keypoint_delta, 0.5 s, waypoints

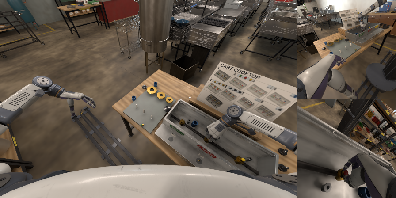R 399 662 198, 0 100 0, -83 0 -56, 0, tips 9 36 123, 22 58 125, 6 43 65, -9 40 58, -21 39 53. L -391 512 316, 24 87 -44, -88 0 -47, 96, tips 15 12 123, 21 -106 124, 4 -106 125, -13 -107 122, -28 -104 102. Base. Head 0 52. Camera 1523, 0 79 62, 100 0 0

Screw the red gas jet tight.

R500498499507501486492501517t500497500i498502500m500500500r500500500l500500500 L500500499500499501500499500 B500500500
